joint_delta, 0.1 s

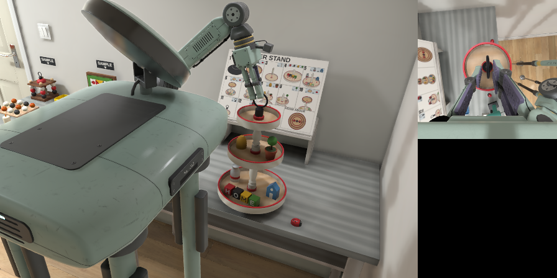R joints -39 112 40 95 48 112 11, 550 -146 427, -5 -37 -93, -100 9 2, 22. Torso joints 619. Base. Camera -427 -422 816, 79 36 -49, 42 -91 1

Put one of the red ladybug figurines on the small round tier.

R493510478476504517523500
